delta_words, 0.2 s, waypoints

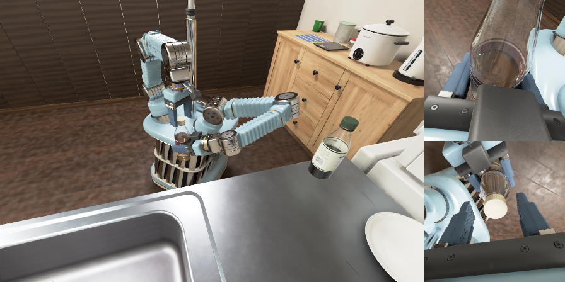R -91 424 593, 0 100 0, -60 0 -80, 63. L -104 553 599, -86 38 35, 38 -1 92, 60. Camera 1243, 3 66 75, 100 -5 0

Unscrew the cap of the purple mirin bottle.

R left 1 down 3 tipaway 0 close 40 L up 1 close 7
